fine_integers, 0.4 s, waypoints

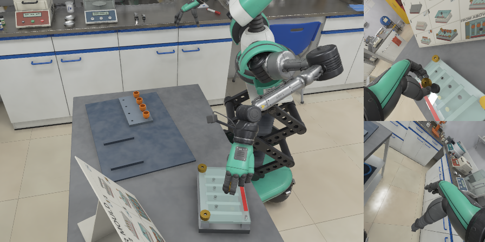R 390 -308 207, 0 0 -100, 100 0 0, 96, tips 15 -12 123, 21 106 124, 4 106 125, -13 107 122, -28 104 102. L 247 731 114, 0 0 -100, -21 -98 0, 20, tips 16 -28 124, 23 -63 125, 6 -64 125, -10 -42 59, -19 -35 58. Base. Camera 398 1368 844, 0 -79 -61, -100 -2 3
38973,-30838,20659,-22219,-22210,4,9600,1497,-1204,12306,2111,10565,12424,396,10633,12532,-1253,10668,12163,-2813,10436,10223,24743,73134,11432,31204,-3330,84,2032,1550,-2835,12400,2319,-6338,12465,562,-6396,12514,-978,-4159,5929,-1898,-3523,5808,0,0,0

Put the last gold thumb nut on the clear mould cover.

38981,-30839,20660,-22223,-22210,11,9600,1492,-1200,12307,2112,10562,12425,393,10631,12533,-1256,10666,12164,-2815,10434,10224,20705,80005,10083,31462,27,-13,590,1555,-4263,11993,2229,-5743,12278,573,-5591,12191,-999,-4193,5923,-1805,-3531,5835,-3,10,1
